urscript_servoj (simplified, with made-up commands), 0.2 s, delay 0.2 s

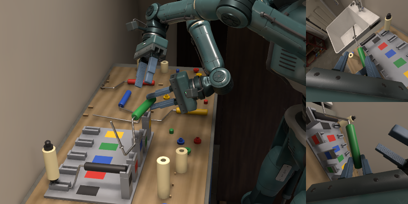R joints 103 -4 -118 103 -144 97 43, 513 35 234, 93 -17 -33, 31 -17 94, 23. L joints 121 -12 -127 65 -78 99 81, 538 56 311, 28 67 -69, 44 -73 -53, 48. Torso joints 479. Base. Camera 589 1097 807, -6 -88 -48, -100 8 -2
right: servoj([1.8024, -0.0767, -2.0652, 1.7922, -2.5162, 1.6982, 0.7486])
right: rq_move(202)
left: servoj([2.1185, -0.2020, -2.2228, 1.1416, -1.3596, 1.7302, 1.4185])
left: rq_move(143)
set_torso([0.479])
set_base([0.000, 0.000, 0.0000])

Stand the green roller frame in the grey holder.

right: servoj([1.8023, -0.0765, -2.0654, 1.7931, -2.5177, 1.6991, 0.7505])
right: rq_move(254)
left: servoj([2.0421, -0.2268, -2.2583, 0.9853, -1.3125, 1.7841, 1.6133])
